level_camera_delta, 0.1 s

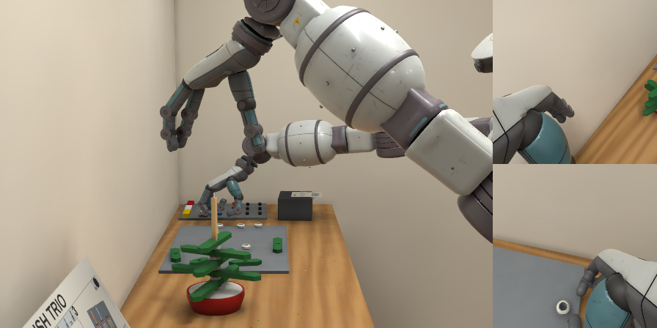R -84 548 2265, 1 92 -38, -99 7 14, 19, tips 24 31 133, 25 86 135, 9 55 92. L -50 162 1201, 0 100 0, 92 0 -39, 119, tips 21 14 152, 30 -130 154, 6 -130 154. Base. Camera 585, 0 17 99, 100 1 0

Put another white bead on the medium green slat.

R496509489500500500497t500503500i500497500m500500500 L500500500 B500500500
